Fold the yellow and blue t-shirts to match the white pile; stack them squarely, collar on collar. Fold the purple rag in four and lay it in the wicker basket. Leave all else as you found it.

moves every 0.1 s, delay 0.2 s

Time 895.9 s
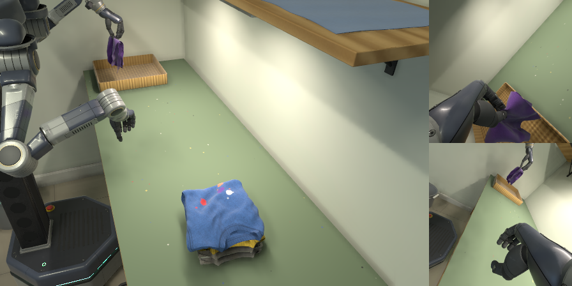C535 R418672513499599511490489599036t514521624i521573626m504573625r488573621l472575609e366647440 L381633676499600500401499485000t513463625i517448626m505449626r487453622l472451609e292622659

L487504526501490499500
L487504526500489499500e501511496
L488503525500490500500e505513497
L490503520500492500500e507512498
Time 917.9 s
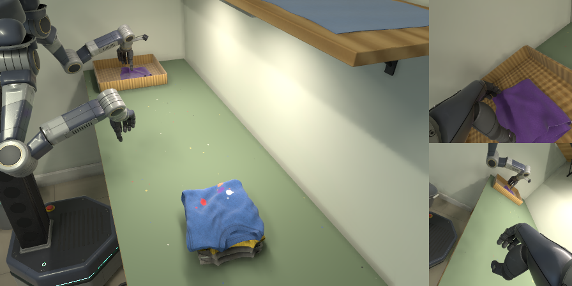C535 R418672513499599511490489599036t514521624i521573626m504573625r488573621l472575609e365647440 L386682707500600500539500408090t515506624i521401626m504401625r487400622l472401605e331654644

L493508499
L492510499500501500500
L492511499
L495511500500501500500
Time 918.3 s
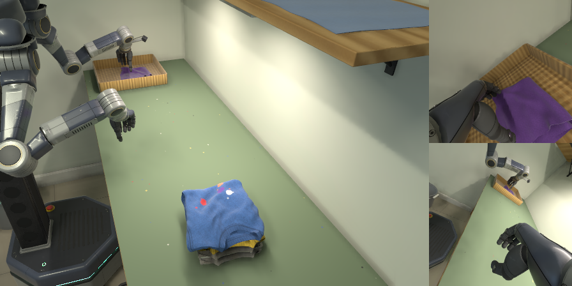C535 R418672513499599511490489599036t514521624i521573626m504573625r488573621l472575609e365647440 L384685706500600500538500408090t515506624i521401626m504401625r487400622l472401605e329656642

L496510502
L497510503
L497509503
L498507502
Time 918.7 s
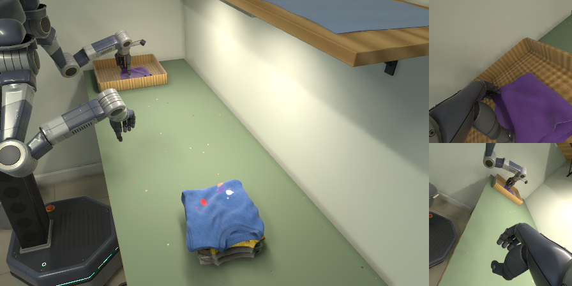C535 R418672513499599511490489599036t514521624i521573626m504573625r488573621l472575609e365647440 L382690707500600500537500407090t515506624i521401626m504401625r487400622l472401605e327658641

L499506501
L499505501e498499502
L499504501
hold
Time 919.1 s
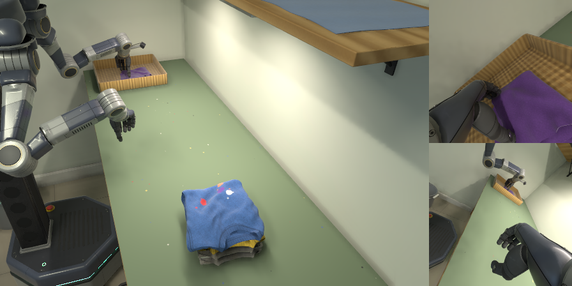C535 R418672513499599511490489599036t514521624i521573626m504573625r488573621l472575609e365647440 L382693708500600500537500407090t515506624i521401626m504401625r487400622l472401605e327658640

Lt500499500
hold
Lt501498501
Li500500499
hold
Lt501498500
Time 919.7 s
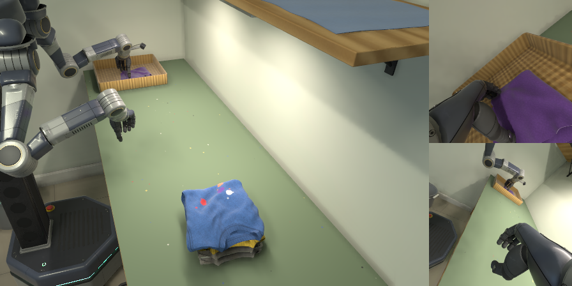C535 R418672513499599511490489599036t514521624i521573626m504573625r488573621l472575609e365647440 L382694708500600500537500407090t515506624i521401626m504401625r487400622l472401605e327658641

Lt501498500
hold
Lt501497501i500500501
Lt501505499i500496500m500492500r500493500l500495497
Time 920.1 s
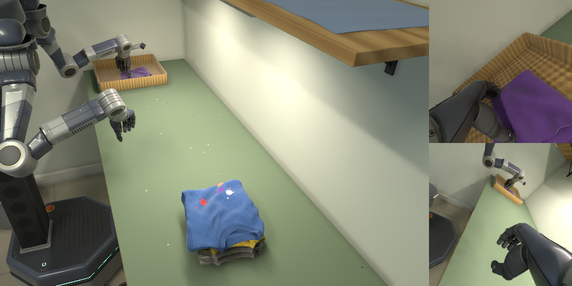C535 R418672513499599511490489599036t514521624i521573626m504573625r488573621l472575609e365647440 L382694708500600500537500407090t515506624i521401625m504401625r487400622l472401605e327658641

L499499500t501506499i500496500
L499497500t501507498i500494499
L500494499t501506498
L500491499t500503499
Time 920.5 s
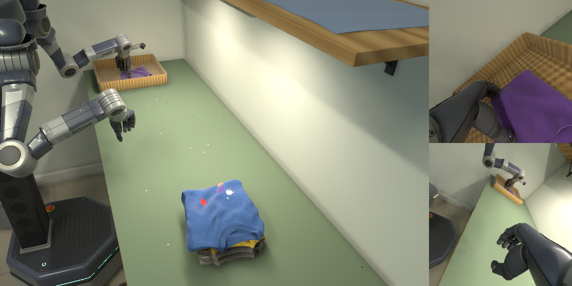C535 R418672513499599511490489599036t514521624i521573626m504573625r488573621l472575609e365647440 L382693708500600500537500407096t516511623i521396625m504394625r487394622l473399604e327658641

L499489499t499500500
L499488499
L500485498500501500500
L501482496500502500500
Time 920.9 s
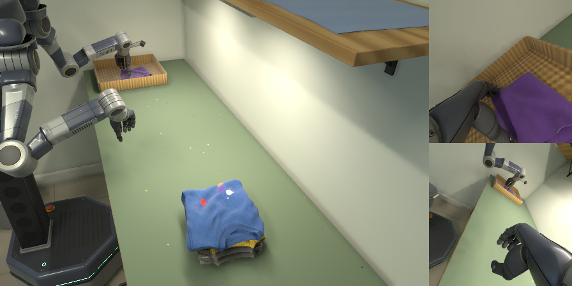C535 R418672513499599511490489599036t514521624i521573626m504573625r488573621l472575609e365647440 L382689708500600500537500407096t515513622i521394624m504393625r487394622l473398604e327657642

L501480495500502500500
L501478493500502500500
L502477491500504500500
L503477487500505500500e499496505
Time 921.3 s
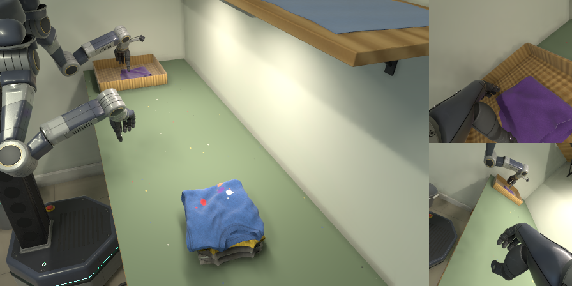C535 R418672513499599511490489599036t514521624i521573626m504573625r488573621l472575609e365647440 L382680706500600500534500406096t515513623i521394624m504393625r487394622l473398603e327656643

L504477483500507500500
L505480483500507500500
L504484485500505500500
L503489489500503500500
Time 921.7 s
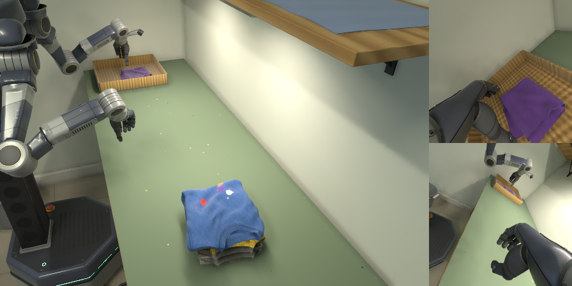C535 R418672513499599511490489599036t514521624i521573626m504573625r488573621l472575609e365647440 L384671699500600500525500403096t515513623i521394624m504393625r487394622l473398603e327655644

hold
hold
hold
hold
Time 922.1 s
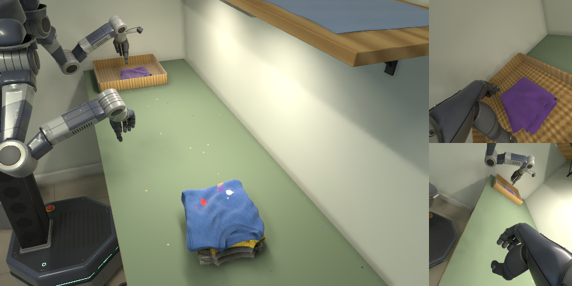C535 R418672513499599511490489599036t514521624i521573626m504573625r488573621l472575609e365647440 L385668697500600500523500403096t515513623i521394624m504393625r487394622l473397603e328655644

hold
L499500500
hold
hold
hold
hold
hold
hold
L499499500
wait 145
R499498500t501497501i500503500m500503500r500503500l500503500 L501496493500504500500
R499496500t501489501i500511500m500511500r500511500l500511500 L503493486500507500500
R499494499t500481500i500519500m500519500r500519500l501515499 L504490479500511500500
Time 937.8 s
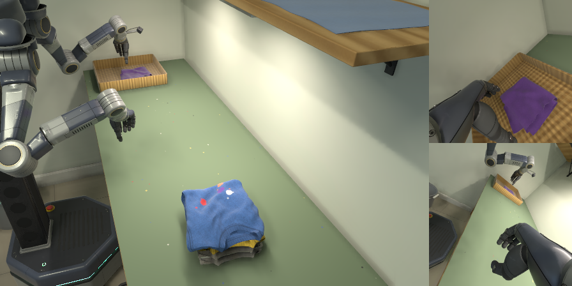C535 R418672513499599511491489599037t514521624i521573626m504573625r488573621l472575609e366647440 L385668697500600500522500402096t515513623i521394624m504393625r487394622l472397603e327655644

R499492499t500475500i500524500m500522500r500522500l500518496 L506488474500514500500
R499492499t500476498i500523498m500523499r500520500l500516494 L506488471500514500500e496501498
R499493500i500514498m500516500l500511495 L506489470499515500500
R499493500r500508500 L507491470499515500500
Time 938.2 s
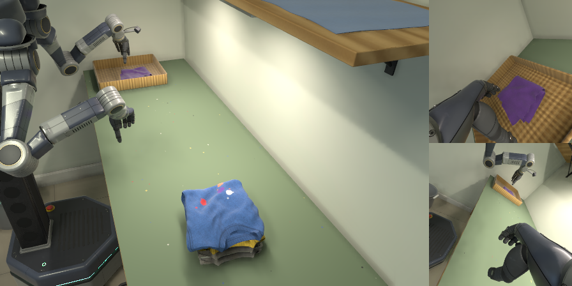C535 R418669513499599511490489599083t515498625i521596626m504594626r488595622l473593607e367645439 L388664687500600501504501400096t515513623i521394624m504393625r487394622l472397603e326656643

R499493500r500504500 L507493470500515500500
R499494500 L507494469500515500500
R499494499 L507494469499515500500
R499494499 L507494468499515500500e501501499
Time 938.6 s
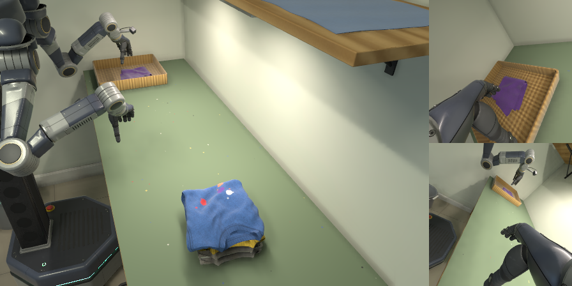C535 R418666513499599511491489599096t515488623i521606624m504607626r488606622l473601603e368644438 L391660673500600501481501402096t515513623i521394624m504393625r487394622l472397603e325658640

R499495500 L507495468500515500500e501500500
R499495500 L506495469500515500500
R499495500 L507496468499515500500
R499495500 L507496467499514500500
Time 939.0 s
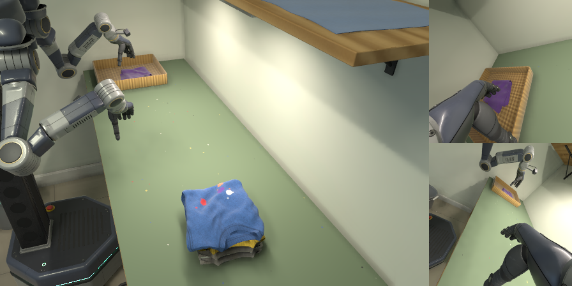C535 R418664513499599511490489599096t515488623i521606624m504607626r488607622l473601603e369643438 L395657659500600501458501409096t515513623i521394624m504393625r487394622l472397603e326659639

R499495500 L507497466500515500500
R499495500 L507497466500515500500
R499496500 L507498467499514500500e507499501
R499497500 L505499473499512500500
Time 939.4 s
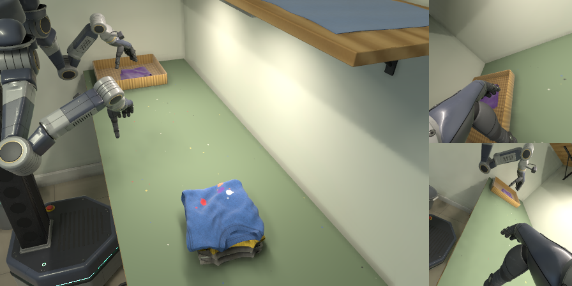C535 R418662513499599511490489599096t515488623i521606624m504607626r488607622l473601603e370642437 L398656644500600501439500421096t515513623i521394624m504393625r487394622l472397603e329660638

L503499481500508500500
R499499500 L501499490500504500500
hold
L499500500
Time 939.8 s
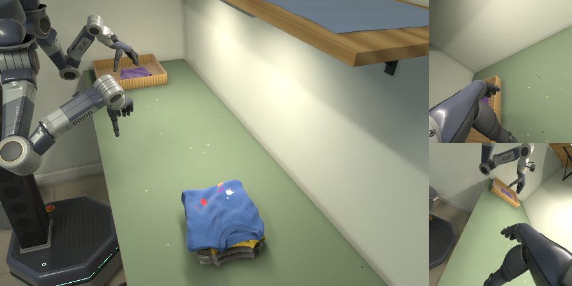C535 R418661513499599511490489599096t515488623i521606624m504607626r488607622l473601603e370642437 L400656633500600500427500432096t515513623i521394624m504393625r487394622l472397603e331659638

hold
hold
hold
hold
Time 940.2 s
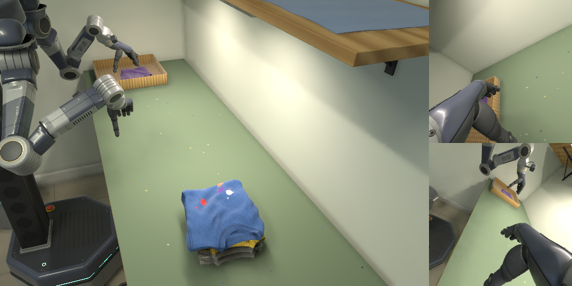C535 R418661513499599511490489599096t515488623i521606624m504607626r488607622l473601603e370642437 L400656633500600500427500432096t515513623i521394624m504393625r487394622l472397603e331659638

hold
hold
hold
hold
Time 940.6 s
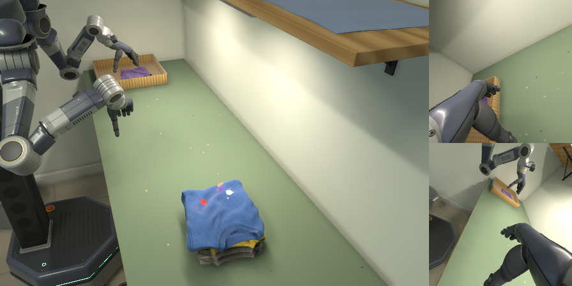C535 R418661513499599511490489599096t515488623i521606624m504607626r488607622l473601603e370642437 L400656633500600500427500432096t515513623i521394624m504393625r487394622l472397603e331659638

done
